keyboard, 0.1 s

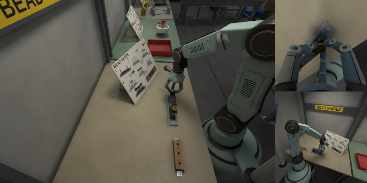R 218 603 607, 0 100 0, 99 0 12, 23, tips 0 -20 146, 19 4 145, -12 15 146. Base. Camera 703, -1 71 70, 100 1 0

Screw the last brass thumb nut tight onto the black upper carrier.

> e1 x15 index -1 1 0 middle -1 -2 0
